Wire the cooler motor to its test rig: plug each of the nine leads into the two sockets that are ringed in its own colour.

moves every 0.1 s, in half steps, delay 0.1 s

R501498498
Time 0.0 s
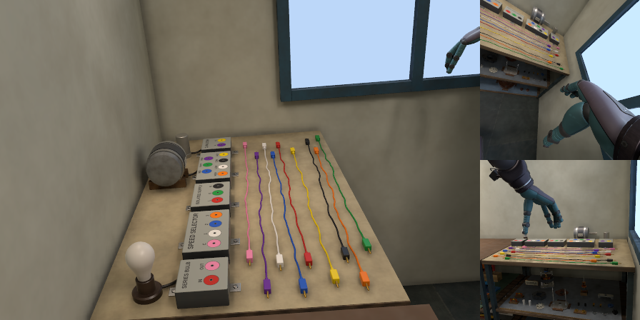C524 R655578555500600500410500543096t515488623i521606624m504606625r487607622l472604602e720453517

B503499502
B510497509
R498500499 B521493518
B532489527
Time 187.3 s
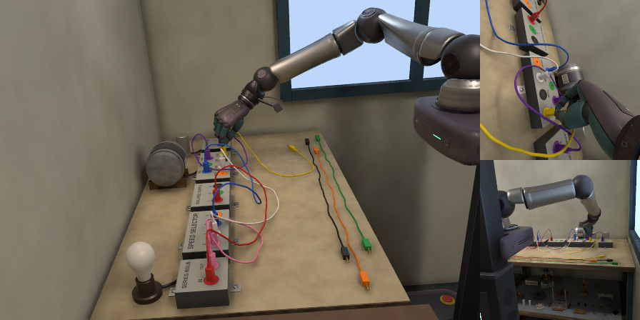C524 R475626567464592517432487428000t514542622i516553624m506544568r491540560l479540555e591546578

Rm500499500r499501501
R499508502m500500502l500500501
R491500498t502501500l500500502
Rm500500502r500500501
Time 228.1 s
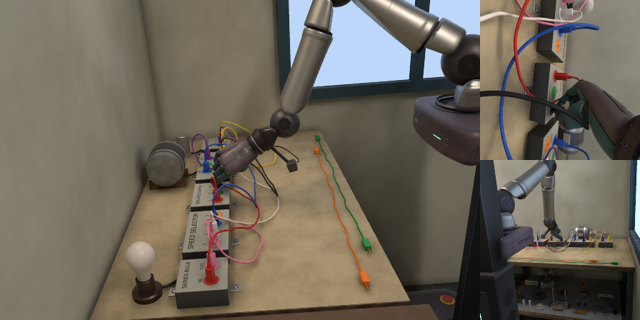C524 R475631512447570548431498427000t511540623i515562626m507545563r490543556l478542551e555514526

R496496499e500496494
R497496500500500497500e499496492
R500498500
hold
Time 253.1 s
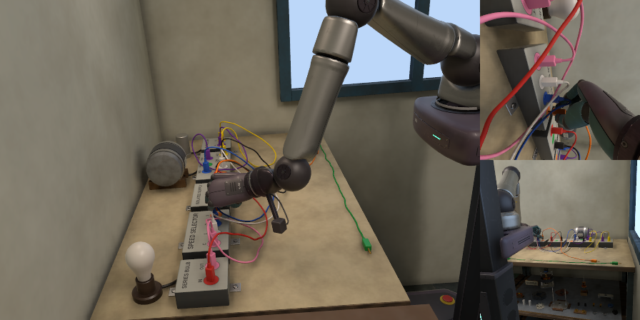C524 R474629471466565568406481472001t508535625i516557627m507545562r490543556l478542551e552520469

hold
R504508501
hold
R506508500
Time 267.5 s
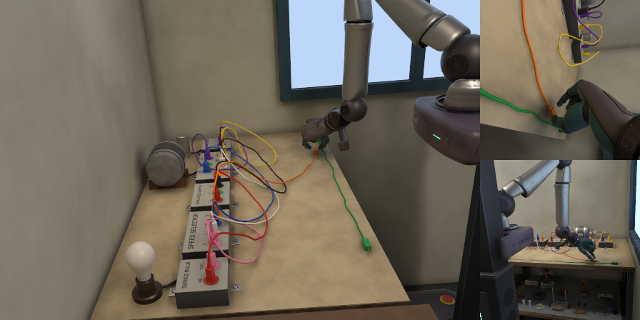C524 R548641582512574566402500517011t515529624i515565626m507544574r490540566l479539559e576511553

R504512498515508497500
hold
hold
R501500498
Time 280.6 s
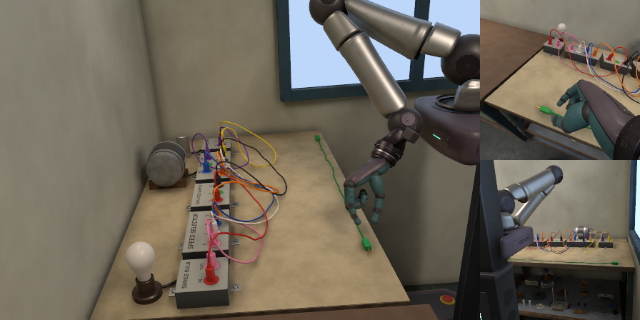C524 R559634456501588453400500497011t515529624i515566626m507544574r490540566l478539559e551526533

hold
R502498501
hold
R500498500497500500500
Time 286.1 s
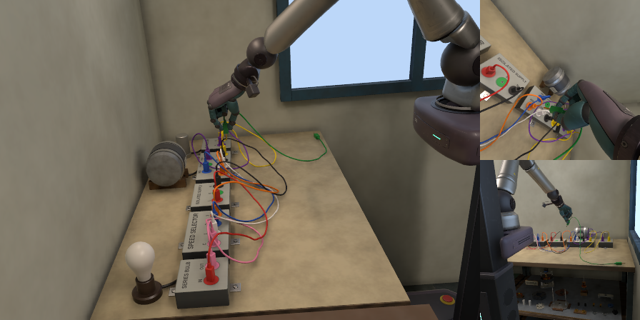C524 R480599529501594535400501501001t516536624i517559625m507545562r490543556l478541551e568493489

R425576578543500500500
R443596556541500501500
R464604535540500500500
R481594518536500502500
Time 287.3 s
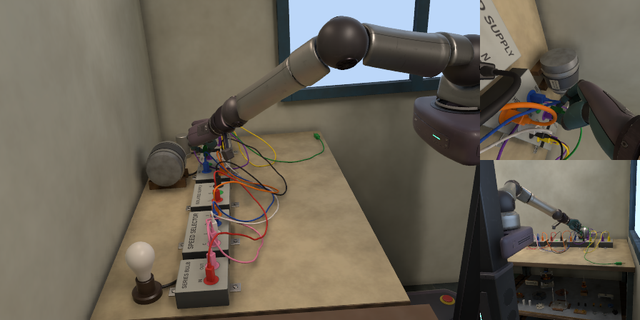C524 R461623548502570572400500502002t516535624i516559625m507545562r490544555l478542550e546538465

hold
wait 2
R503498503
R503498505
hold
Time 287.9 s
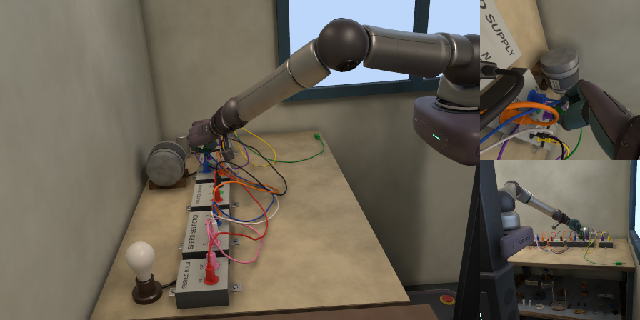C524 R462623548502569572400500502002t516535624i516559625m507545562r490544555l478542550e546539464

hold
hold
hold
R503504500505500497500
R503510497512500495500
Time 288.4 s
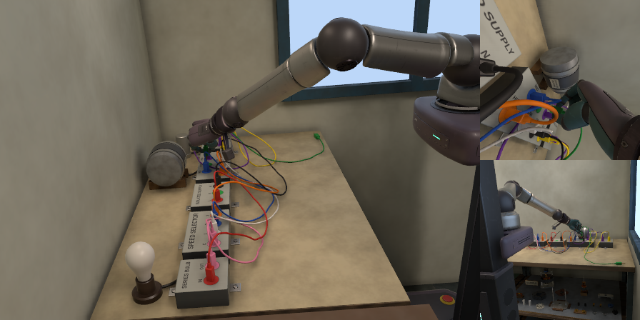C524 R462623548502569572400500502002t516535624i516559625m507545562r490544555l478542550e546539465

R501514496514500496500
R501514496510500498500
R501512498
R502510501
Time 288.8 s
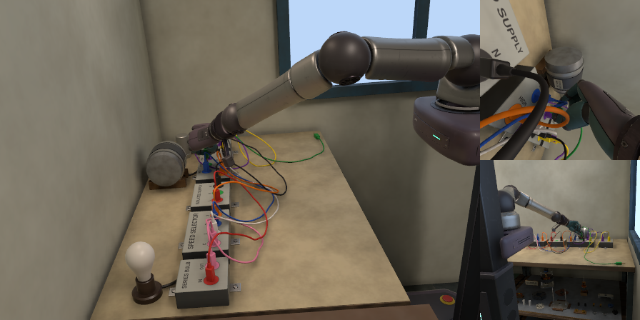C524 R462625548503565576400502502002t516535624i516559625m507545562r490544555l478542550e547545461

R502510501
R502510501
hold
hold
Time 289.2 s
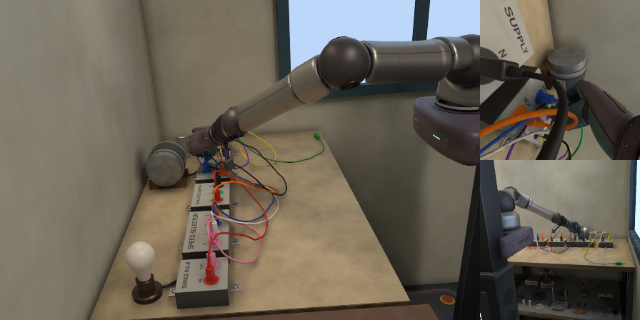C524 R462627548503564577400502502002t516535624i516559625m507545562r490544555l478542550e547547460

Rt500514496l500499501
hold
hold
R503506503494500500500t501516495i503485495
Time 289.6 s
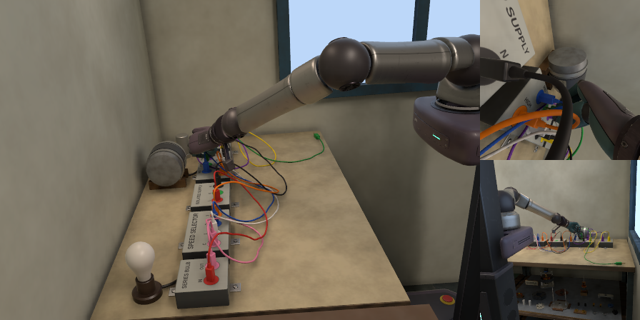C524 R462627548503564577400502502002t516535624i516559625m507545562r490544555l478542551e547547460

R503512505490500499500t501516494
R506516505484500500500i503484494
R509520505483502501500t502518493i502482493
R510520504486502501500t502521492i503478491
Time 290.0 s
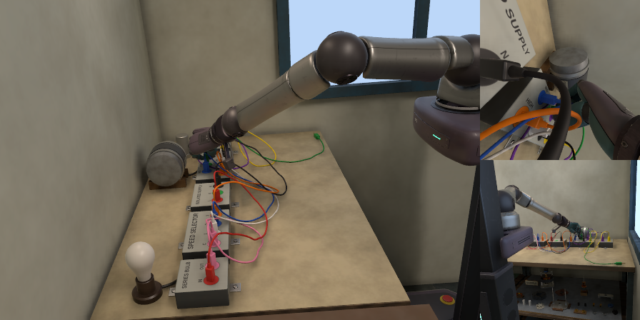C524 R462629548503567574400502502001t515536624i517560625m507545562r490544555l478542551e546545463

R513520503t503524490i504475489
R513520503496500499500t504527488i506472487
R513522506t505530486i506469485
R512522505t505532484i506466482
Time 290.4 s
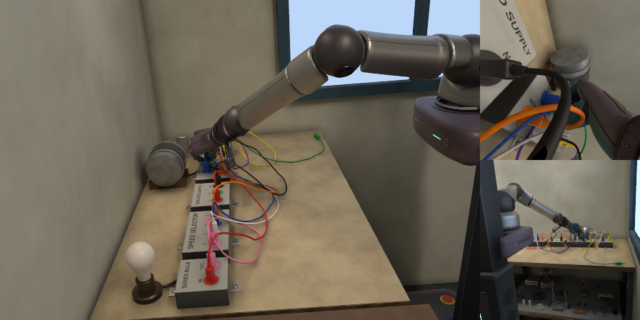C524 R462631548502571570400501502000t514537624i515560625m507545562r490544555l478542551e545542466

R510520504
R511520502
R511518502
R507508504
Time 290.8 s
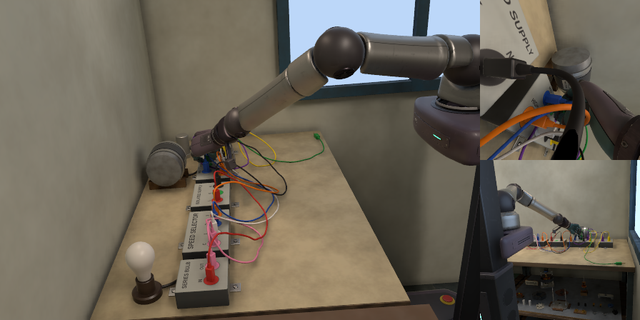C524 R462632548502571570400501502000t513538623i515561625m507545562r490544555l478542551e545543466

R500498506
R499496507
hold
hold
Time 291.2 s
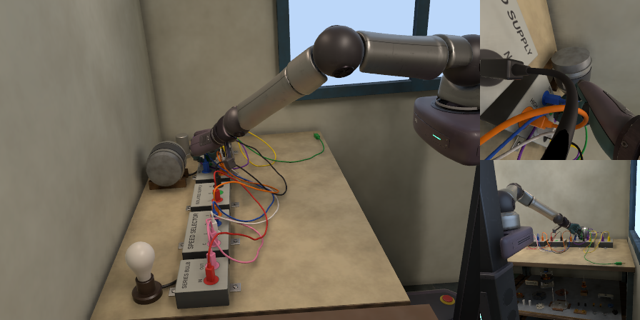C524 R462631548503572570400502502000t514538624i516560625m507545562r490544555l478542551e545542467

hold
R502500504t505529486i506469485m500500501r500499501
Rt503515494i503482493m500499505r500500503l501498502
Rt501498500i500499499m499499509r500498505l502497505
Rt501491501i499505500m499499507r500498506l501498508
Rt501491501i499506500
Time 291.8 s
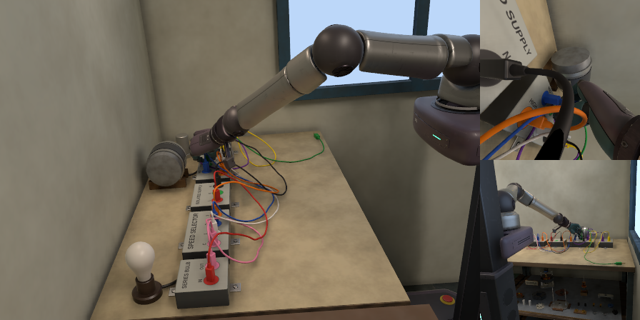C524 R462631548503572570400502502001t514536624i516560625m507544567r490543558l478540553e545542467

Rt501491500i499505500m500500502
Rt500497500i500502500m500500502r500500502
Rm500500502r500500502
R501492498t500501500i500499500m500500502
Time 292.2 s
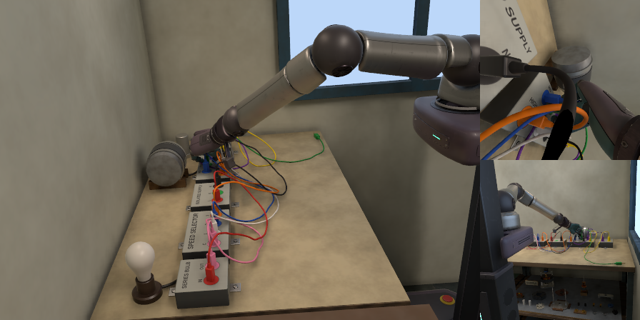C524 R462631548503572570400502503012t515528624i515566625m506544572r490541563l478539559e544542467

R501484493m500500502r500500502
R502462483
R504434474
R511404475r500499501
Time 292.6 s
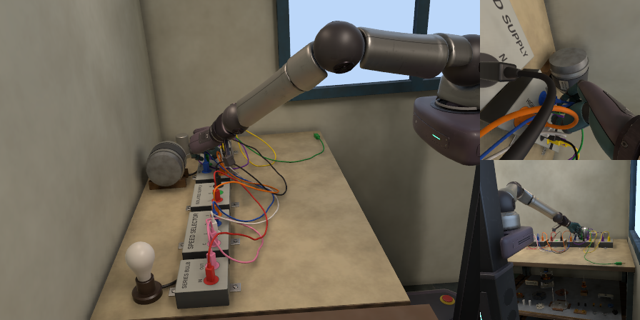C524 R462628547503572570400502502011t515528624i515565625m506544574r490541565l478539559e545540467

R524382481497498500500
R548380502494496500500
R574390527492496501500
R597414553490496499500
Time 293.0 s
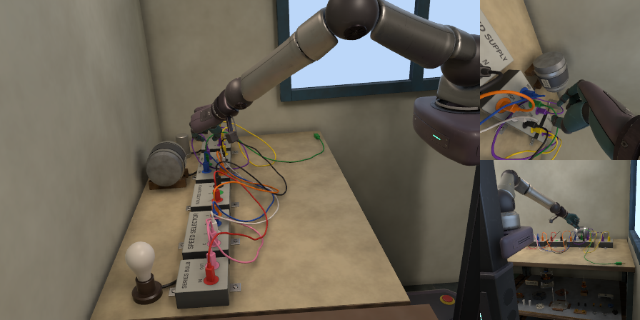C524 R466610544502573569400502501011t515528624i515565625m506544574r490540566l479539559e551524466

R610440572490496499500
R616464583490494499500
R620482588490494499500
R620496591490494499500
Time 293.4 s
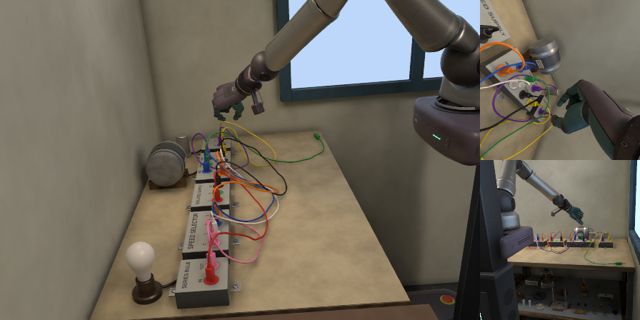C524 R481601554501576565400502499011t515528624i515565625m506544574r490540566l479539559e560503478

R620506591490494499500
R620514591490494499500
R618520589489494501500
R618526589489494501500
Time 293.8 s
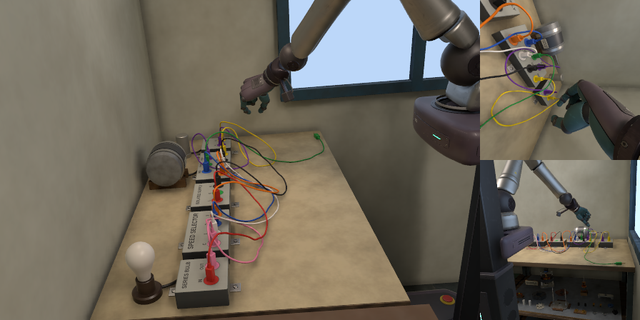C524 R503602571499579561400502495011t515528624i515565625m506544574r490540566l479539559e568492499

R617530588489494501500
R615534590492494501500
R615540590492494501500
R614546588490494499500
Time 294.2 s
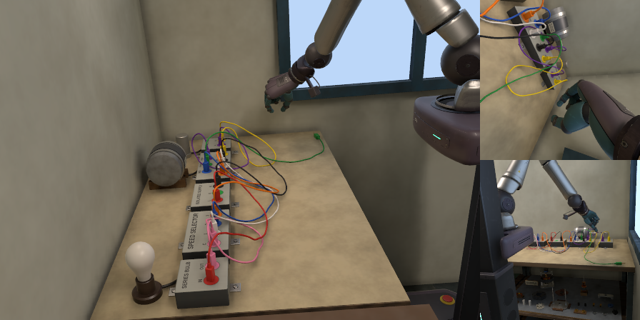C524 R521607585496583556400502491011t515528624i515565625m506544574r490540566l479539559e577488520

R614552586489494501500
R612556584489496501500
R611562583490496499500
R603566576490494499500
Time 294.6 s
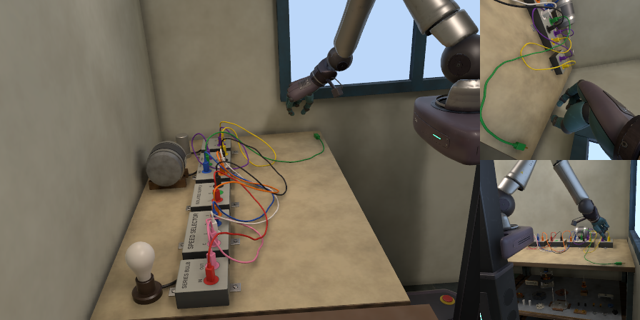C524 R538616600495586551401501488011t515528624i515565625m506544574r490540566l479539559e584492538

R593570567490494499500
R576566553492494501500
R555558537492496501500
R536544523
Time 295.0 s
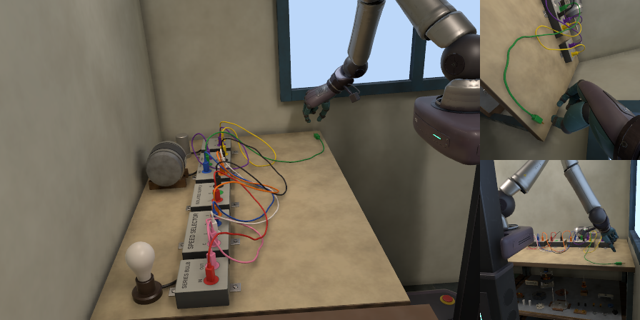C524 R553627610493588546401501485011t515528624i515565625m506544574r490540566l479539559e588501552

R519526511497498500500
R509512505
R504504501
hold
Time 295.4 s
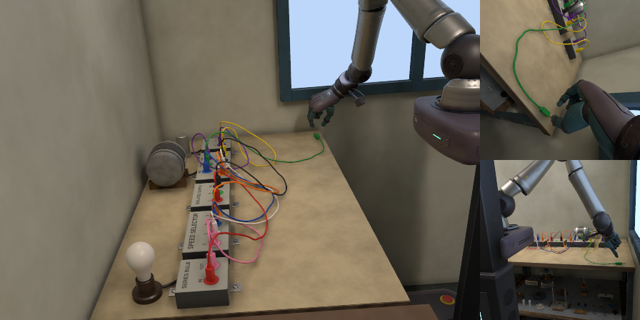C524 R556632613493589545401500483011t515528624i515565625m506544574r490540566l479539559e589506558

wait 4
R501498496
R500498494
hold
hold
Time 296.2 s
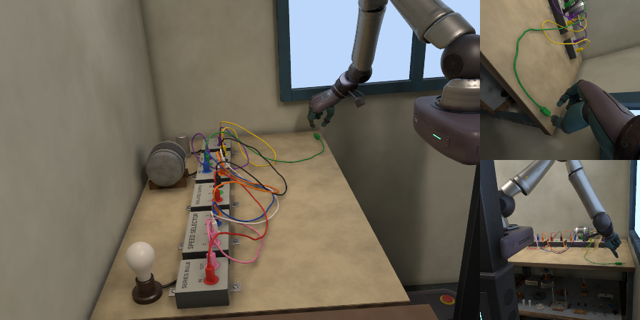C524 R556632613493589545401500483011t515528624i515565625m506544574r490540566l479539559e589506558

hold
R502504501504500501500
R499510504510500501500
R498522506519498503500
